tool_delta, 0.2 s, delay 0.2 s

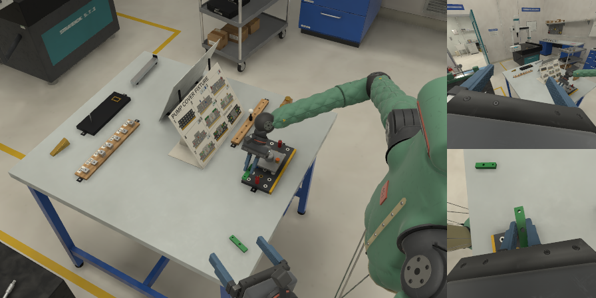R 69 1390 1152, -32 79 -53, -86 -1 51, 19. L 10 797 442, -53 7 85, 82 30 49, 110. Base. Camera 1491, -2 74 67, 100 3 0

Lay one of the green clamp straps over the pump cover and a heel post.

R462469472502499497481 L500500501500500500500 B500500500
